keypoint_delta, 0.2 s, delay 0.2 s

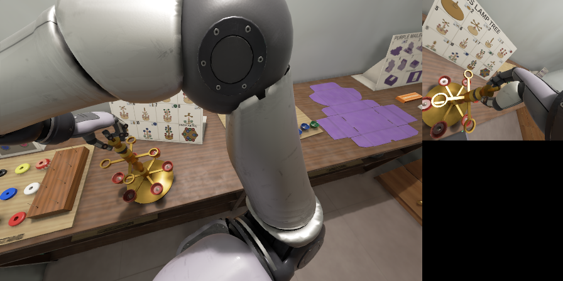R -242 285 205, 0 100 -1, 47 1 89, 21, tips 11 22 104, 20 57 105, 5 55 105, -8 35 48. Base. Head -31 54. Camera 557, 0 81 59, 100 0 0

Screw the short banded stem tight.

R497499499497501511506500495t500499500i500501500m500501500r500500500 B500500500
